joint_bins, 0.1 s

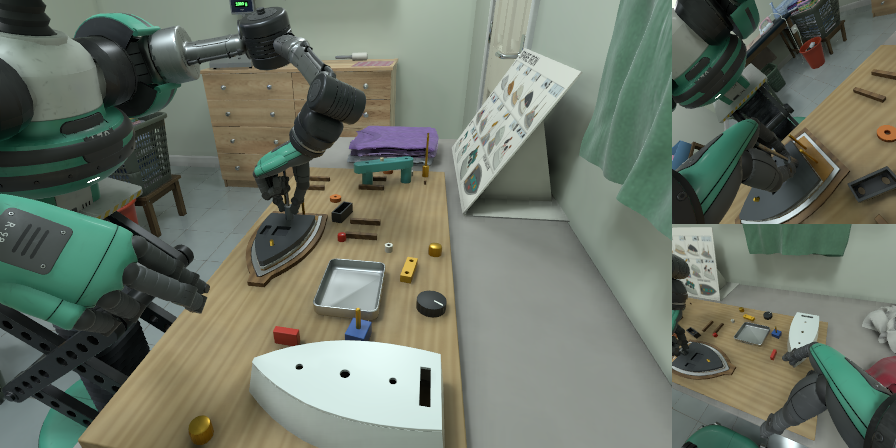R joints 146 105 -121 125 -76 68 -144, 419 -289 153, -17 57 -80, 98 2 -20, 96, tips 15 -9 124, 23 102 126, 7 103 125, -10 40 66, -21 39 60. L joints 112 13 -108 75 131 -106 -132, 444 43 69, -3 4 -100, 98 -21 -4, 0, tips 17 -36 124, 16 -59 125, 7 -44 64, -10 -41 57, -21 -40 52. Torso joints 174. Base. Camera 669 -532 364, -21 85 -48, 98 21 -4

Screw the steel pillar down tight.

128 128 128 128 128 128 128 255 128 128 128 128 128 128 128 128 128 128 128 128 128 128 128 128 125 128 127 123 123 119 0 128 128 128 128 128 128 128 128 128 128 128 128 128 127 127 128 128 128 128
